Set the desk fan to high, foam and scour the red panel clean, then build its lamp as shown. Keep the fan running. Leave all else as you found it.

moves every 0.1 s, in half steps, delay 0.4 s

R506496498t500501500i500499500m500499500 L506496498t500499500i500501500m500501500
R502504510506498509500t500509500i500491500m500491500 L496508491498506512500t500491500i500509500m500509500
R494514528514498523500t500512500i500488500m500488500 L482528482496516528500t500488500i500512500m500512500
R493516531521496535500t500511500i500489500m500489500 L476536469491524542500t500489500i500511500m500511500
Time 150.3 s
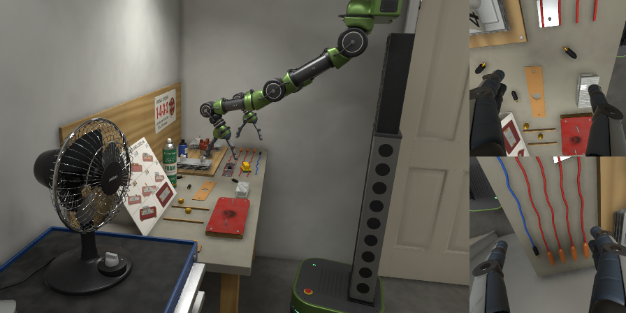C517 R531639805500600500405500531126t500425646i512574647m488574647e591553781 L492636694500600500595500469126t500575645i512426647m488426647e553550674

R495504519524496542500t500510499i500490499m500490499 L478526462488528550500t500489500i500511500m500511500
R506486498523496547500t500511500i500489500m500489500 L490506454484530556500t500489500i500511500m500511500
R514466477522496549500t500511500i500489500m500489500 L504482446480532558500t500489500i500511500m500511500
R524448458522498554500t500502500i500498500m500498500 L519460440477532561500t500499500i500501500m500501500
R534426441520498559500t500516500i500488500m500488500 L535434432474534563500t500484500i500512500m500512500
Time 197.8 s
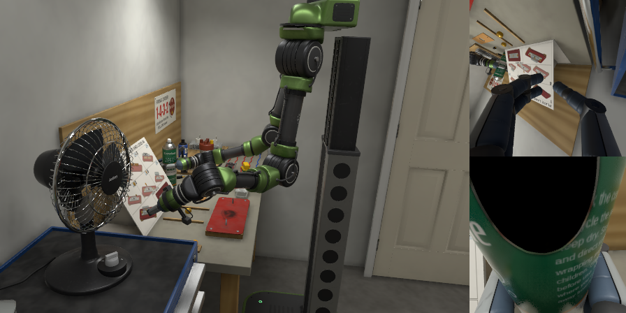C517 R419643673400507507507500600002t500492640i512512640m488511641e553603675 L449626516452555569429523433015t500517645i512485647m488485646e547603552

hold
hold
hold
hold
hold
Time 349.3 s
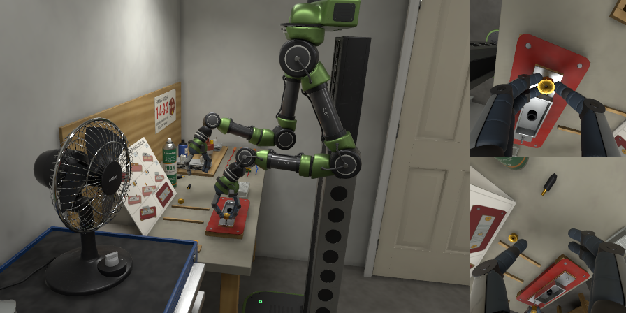C517 R466643651500600500579500562065t500459645i512540647m488540647e564604671 L501656569501600498401501486016t500516645i512483647m488484646e601592550

L502512500
L502512500
hold
L502498500
hold
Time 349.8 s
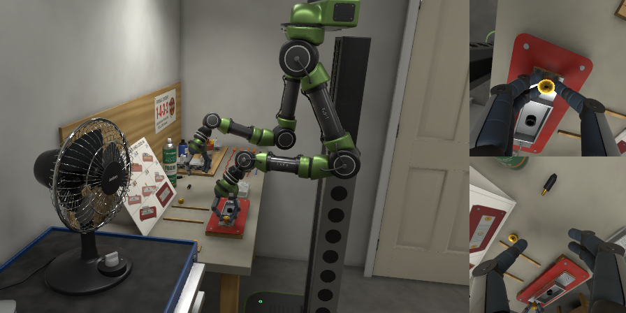C517 R466643651500600500579500562065t500459645i512540647m488540647e564604671 L501659569501600497401501486016t500516645i512483647m488484646e600592550

hold
hold
hold
hold
hold
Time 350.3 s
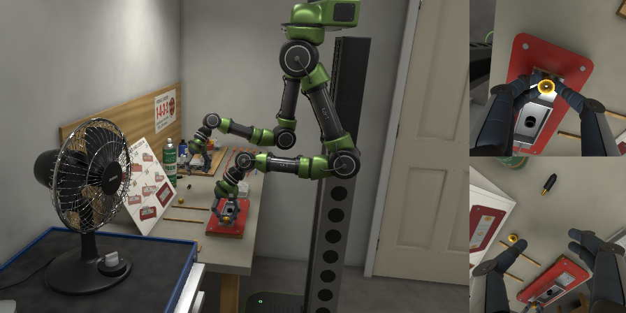C517 R466643651500600500579500562065t500459645i512540647m488540647e564604671 L501660569501600498401501486016t500517645i512484647m488484646e600592550

hold
hold
hold
hold
hold
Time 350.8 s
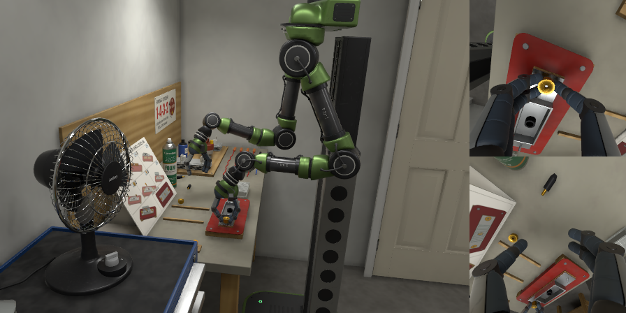C517 R466643651500600500579500562065t500459645i512540647m488540647e564604671 L501660569501600498401501486016t500517645i512484647m488484646e600592550

hold
hold
hold
hold
hold
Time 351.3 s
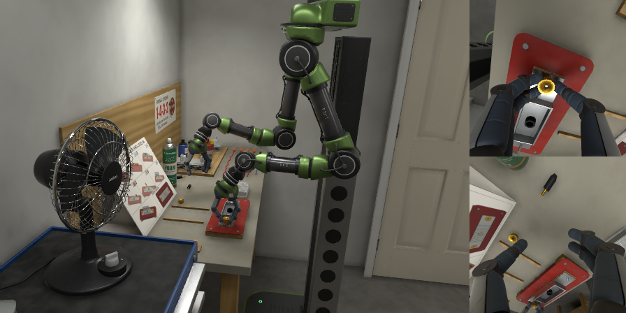C517 R466643651500600500579500562065t500459645i512540647m488540647e564604671 L501660569501600498401501486016t500517645i512484647m488484646e600592550

Lt500490497i500509497m500507498
L502500500500502500500t500498499i500502499m500502499
L502502502502502502500t500501500i500499500m500499500
L506504501505500503500t500502500i500498500m500498500
L519504503505498503500t500503500i500497500m500497500
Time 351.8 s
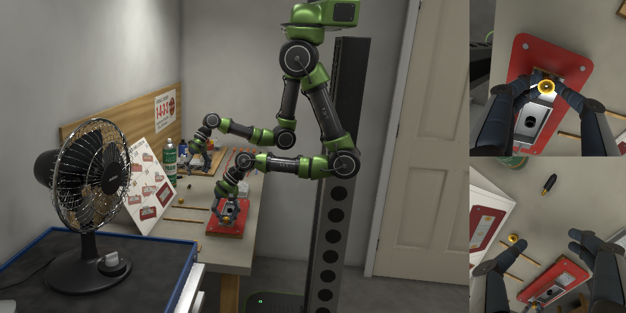C517 R466643651500600500579500562065t500459645i512540647m488540647e564604671 L501660569501600498401501486016t500517646i512484647m488484646e600592550

L530502507t500505500i500495500m500495500
L530502519t500510499i500491500m500491500
L526502528t500508499m500492500
L526502532t500503498
L529500525
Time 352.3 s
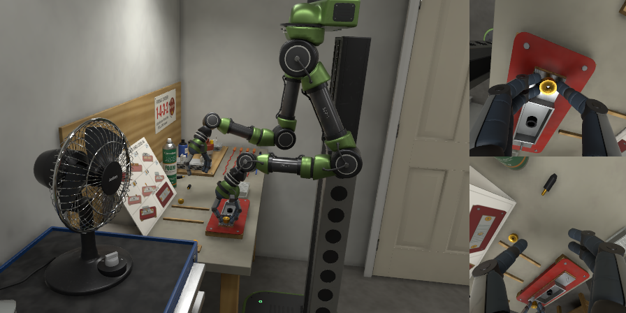C517 R466643651500600500579500562065t500459645i512540647m488540647e564604671 L502660570499600500401499486025t500522646i512481647m488481647e602592550

L533498512t500497499
L534498498t500495499
L532498484t500494500
L527500470t500493500
L518500458t500494500
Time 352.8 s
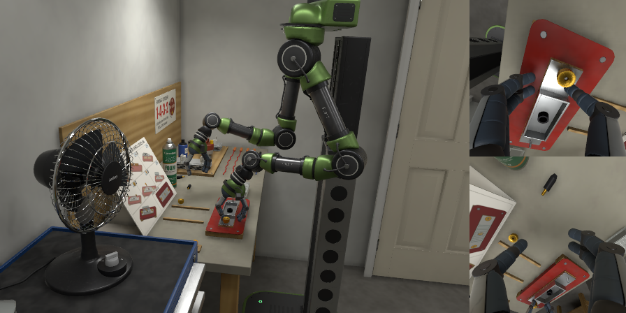C517 R466643651500600500579500562065t500459645i512540647m488540647e564604671 L508661575499600500401499486045t500535645i512472647m488472647e602590540

L510502445t500493499
L500502439t500493499
L487504441
L468504470t500506502
L460502495t500509502
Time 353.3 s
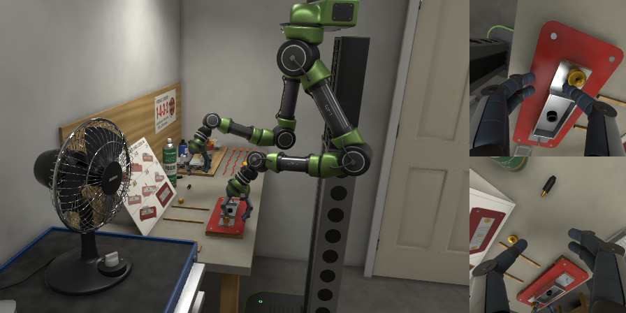C517 R466643653500600499579500561065t500459645i512540647m488540647e564604671 L511660575499600502401499489042t500531646i512472647m488472647e606586539

L463500519t500510502
L472498534t500510502
L484498546t500508502
L501498547
L515498538t500497500
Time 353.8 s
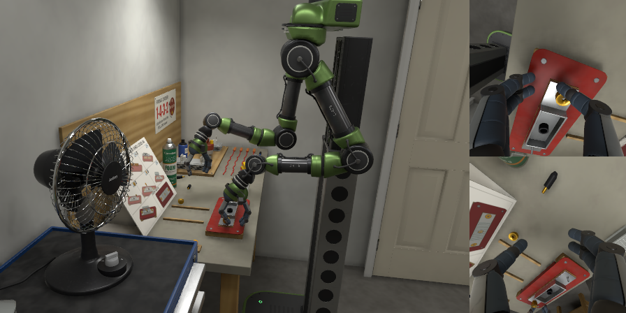C517 R467643650500600500579500562065t500459645i512540647m488540647e564604671 L509660566499600500401499486033t500522644i512472647m488472647e609587550

L525498526t500496499
L532500510t500496499
L534500496t500495499
L529500482
L527500468t500495499
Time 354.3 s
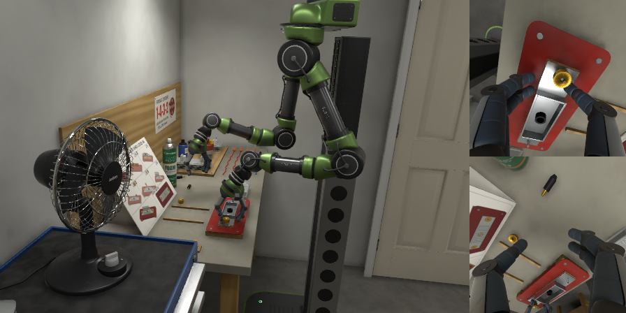C517 R466643652500600500579500562065t500459645i512540647m488540647e564604671 L507660574500600500401500486045t500534646i512472647m488472647e602590542

L516500458
L508500448t500496499
L491502453500496500500
L475502466t500506502
L464502484t500508502
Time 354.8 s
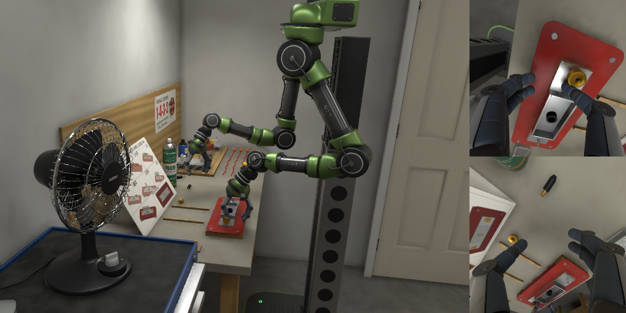C517 R466643652500600499579500562065t500459645i512540647m488540647e564604671 L512660574499600501401499488038t500527645i512472647m488472647e605587537

L462500501t500509502
L463500519t500510502
L472498534t500510502
L482498546
L500498545
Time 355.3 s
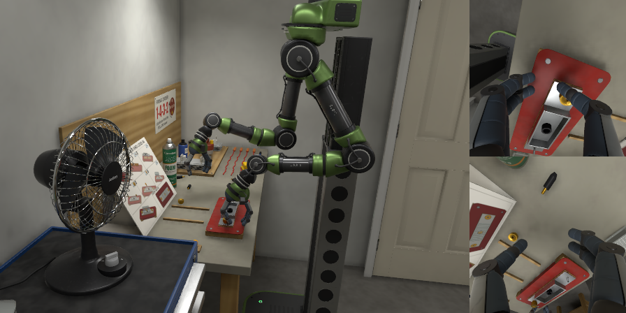C517 R467643651500600500579500562065t500459645i512540647m488540647e564604671 L510660566500600500401500486034t500523644i512472647m488472647e610586550

L513498536t500496500
L523498526t500495499
Lt500495499
L511500506t500495499
L504500501
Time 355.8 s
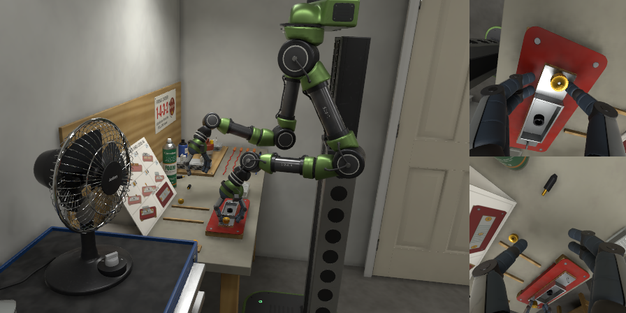C517 R466643652500600500579500562065t500459645i512540647m488540647e564604671 L506660573500600500401500486046t500535647i512472647m488472647e603590545

Lt500496499
hold
Lt500497500
Lt500498500
hold
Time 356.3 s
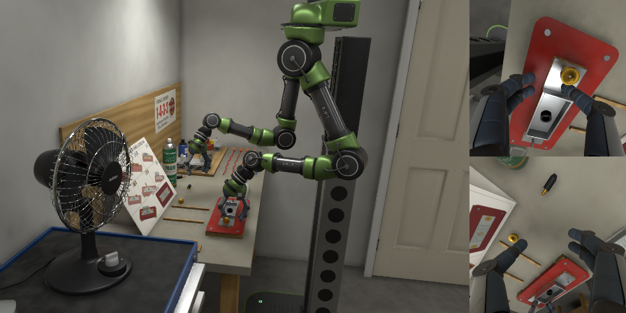C517 R466643651500600500579500562065t500459645i512540647m488540647e564604671 L509661576500600500401500486041t500530646i512472647m488472647e602589539

hold
hold
hold
Lt500500499
Lt500501500
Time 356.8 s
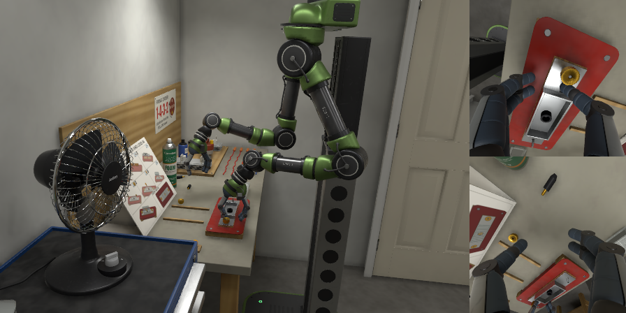C517 R466643651500600500579500562065t500459645i512540647m488540647e564604671 L509660575500600500401500486039t500528645i512472647m488472647e602589539

hold
hold
hold
hold
hold
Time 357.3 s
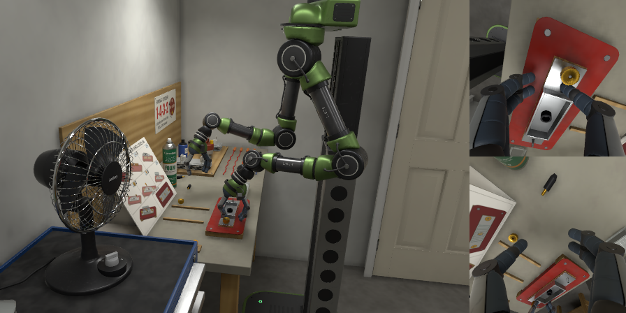C517 R466643651500600500579500562065t500459645i512540647m488540647e564604671 L509661575500600500401500486039t500528645i512472647m488472647e602589539

hold
hold
L513498495
L523498492
L529500480
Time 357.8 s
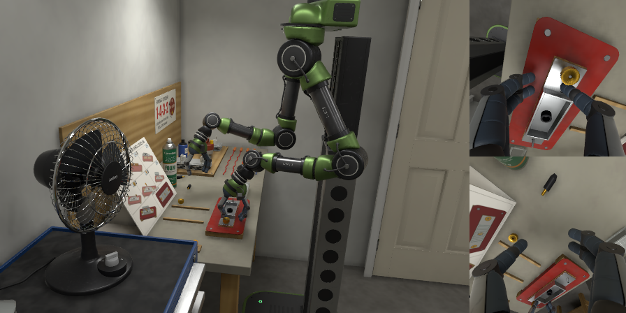C517 R466643651500600500579500562065t500459645i512540647m488540647e564604671 L509660576500600500401500486040t500529645i512472647m488472647e602589539

L527502468
L516502458
L505502452t500504501
L486502460t500507502
L474502470t500509502
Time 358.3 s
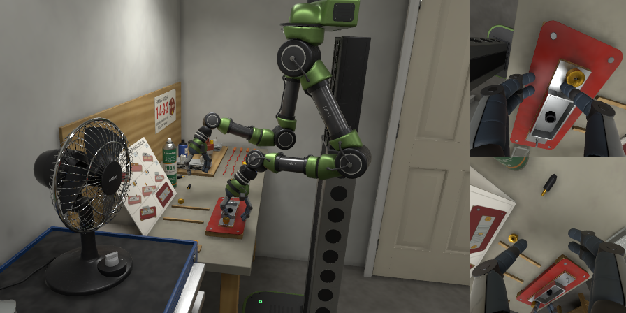C517 R466643652500600500579500562065t500459645i512540647m488540647e564604671 L511660575499600501401499487038t500528645i512472647m488472647e604588537

L465502488t500510502
L462500503t500511502
L465500521t500511502
L472500534t500509501
L486500543
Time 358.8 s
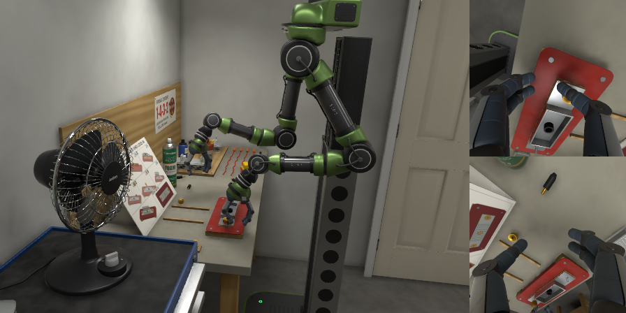C517 R467643651500600500579500562065t500459645i512540647m488540647e564604671 L512660566500600500401500486034t500523644i512472647m488472647e611586548

L502498542t500499500
L515498534t500498500
L525498524t500495499
L531500510t500494499
L534500498t500494499
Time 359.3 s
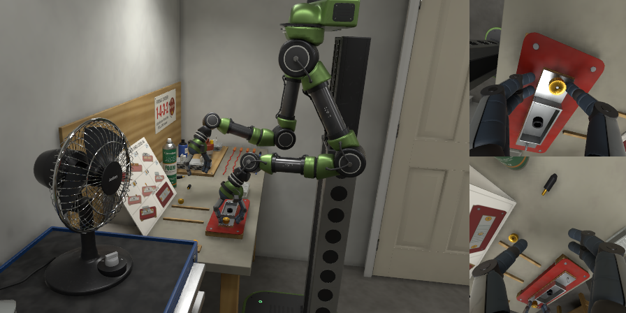C517 R466643651500600500579500562065t500459645i512540647m488540647e564604671 L505661571500600500401500486047t500536646i512472647m488472647e604590547

L532500484t500494499
L527500470t500494499
L516500458t500495499
L508502448
L489502455t500503501
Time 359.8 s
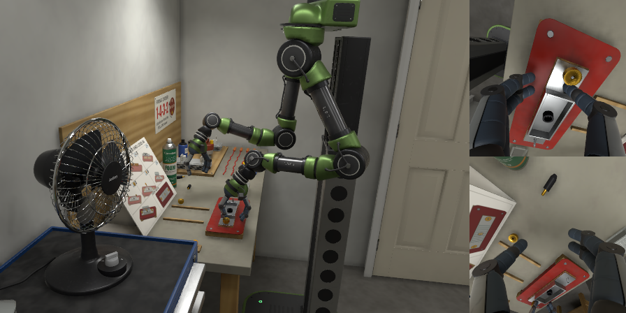C517 R466643652500600500579500562065t500459645i512540647m488540647e564604671 L510660575499600500401499486042t500531646i512472647m488472647e603588538

L476502468t500506502
L467500486t500508502
L464500503t500509502
L465500519t500510502
L470500534t500511502
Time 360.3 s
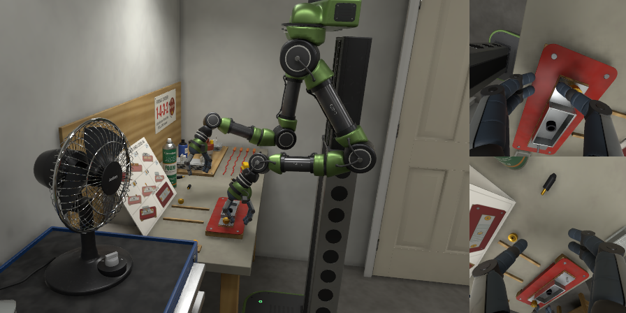C517 R467643651500600500579500562065t500459645i512540647m488540647e564604671 L513660567500600500401500486033t500522644i512472647m488472647e611585546

L480498546t500508502
L499500547t500501500
L515498538t500498500
L525498526t500497500
L532498510t500495499
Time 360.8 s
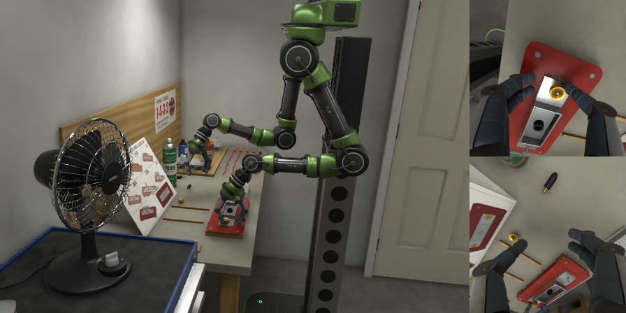C517 R466643651500600500579500562065t500459645i512540647m488540647e564604671 L506661568500600500401500485046t500535646i512472647m488472647e606589549

L532500496t500495499
L529500482t500495499
L525500471t500495499
L516500458
L510502447
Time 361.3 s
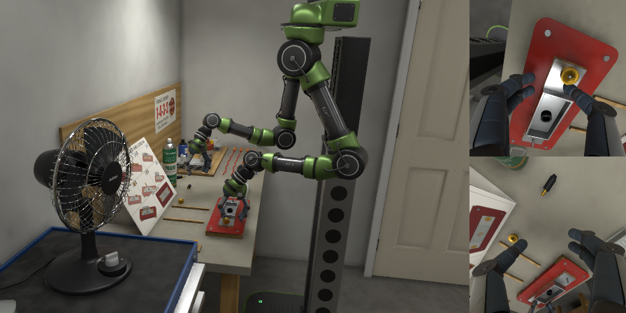C517 R466643652500600500579500562065t500459645i512540647m488540647e564604671 L509660575499600500401500486044t500533646i512472647m488472647e602589539

L493502451
L479502463t500506501
L478502480t500507502
L484500493t500508502
Lt500509502
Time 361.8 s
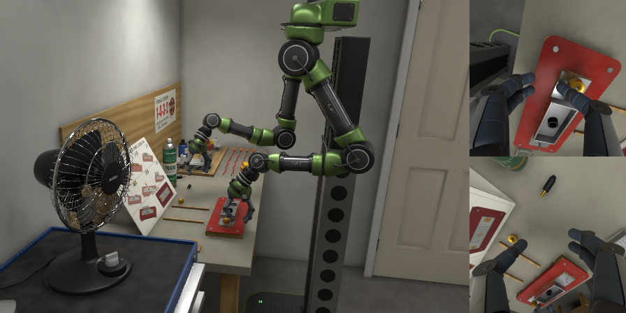C517 R467643652500600499579500562065t500459645i512540647m488540647e564604671 L513660570500600500401500487033t500522644i512472647m488472647e609585542

Lt500508501
Lt500507501
hold
hold
hold
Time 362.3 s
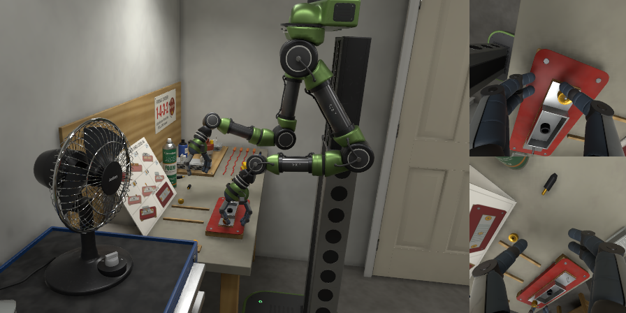C517 R466643651500600500579500562065t500459645i512540647m488540647e564604671 L510660566500600500401500486039t500528645i512472647m488472647e610586550

L494500503t500502500
L491500504t500501500
L487500505
L485498507t500501500
L485498509
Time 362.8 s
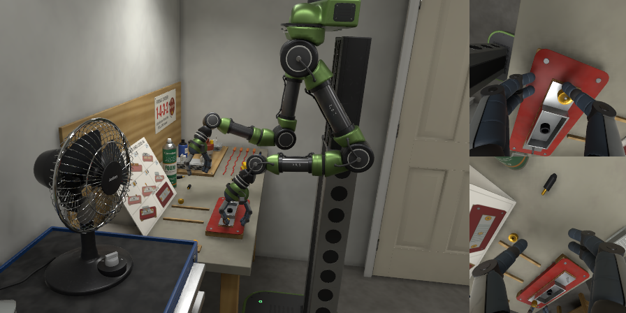C517 R466643651500600500579500562065t500459645i512540647m488540647e564604671 L510660566500600500401500486042t500531646i512472647m488472647e610586551

L486498513t500500501
L487498515t500499500
L488498514t500497500
L493500516
L497500515t500495499
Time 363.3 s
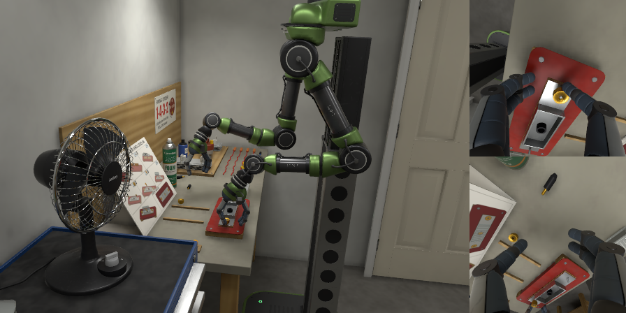C517 R466643651500600500579500562065t500459645i512540647m488540647e564604671 L508660566500600500401500485043t500532646i512472647m488472647e608588551

L497500517t500494499
L499498516t500493499
L501498516
L503500516t500492498
L505500515t500492498
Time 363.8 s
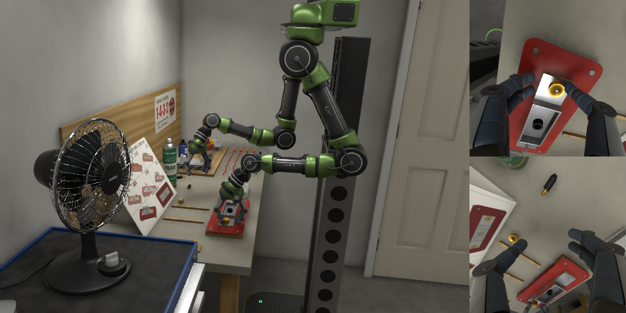C517 R466643651500600500579500562065t500459645i512540647m488540647e564604671 L506660569500600500401500486044t500533646i512472647m488472647e605589549

L507500515t500491498
L509498513
L510500512
L512500510t500492499
L514500508
